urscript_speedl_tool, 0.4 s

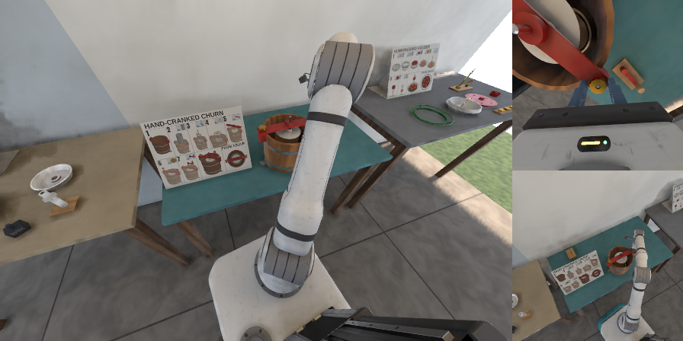R 264 440 679, 0 100 -1, 39 1 92, 39. Base. Camera 1414, 0 77 64, 100 0 0

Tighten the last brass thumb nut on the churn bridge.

speedl(in_tool([0.000, 0.000, 0.000, 0.00, 0.01, -2.04]), a=5)
rq_move(164)
set_base([0.000, 0.000, 0.000])
